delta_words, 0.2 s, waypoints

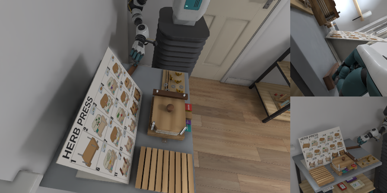R -18 583 658, -38 76 -53, 20 -49 -85, 0, tips 21 44 80, 19 40 121, 6 44 75, -10 40 67, -22 38 60. Base. Camera 608, 6 80 59, 100 -8 0

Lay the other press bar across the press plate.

R left 1 up 3 near 4 cw 1t500500500i499500500m500500500r500500501l500500500 B500500500
